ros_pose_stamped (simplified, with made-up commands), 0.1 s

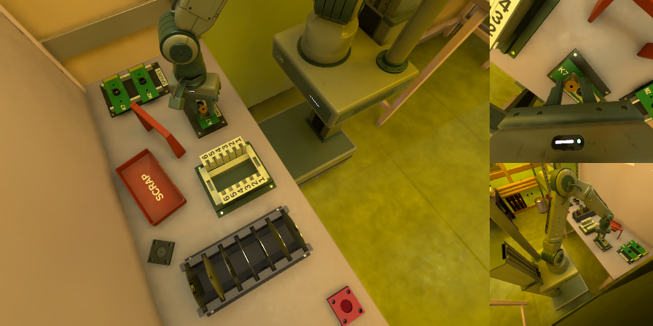R 486 38 912, 0 0 -100, 80 -60 0, 33. Base. Camera 546 428 1440, -15 -35 -93, -88 47 -4
pose: {position: {x: 0.4864, y: 0.0383, z: 0.9119}, orientation: {x: -0.893, y: -0.449, z: 0.002, w: 0.001}}
gripper: {position: 0.0327}
base: {forward: 0.0000, left: 0.0000, turn_left: 0.000}

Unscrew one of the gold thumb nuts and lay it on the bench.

pose: {position: {x: 0.4863, y: 0.0383, z: 0.9119}, orientation: {x: -0.975, y: -0.220, z: 0.000, w: 0.000}}
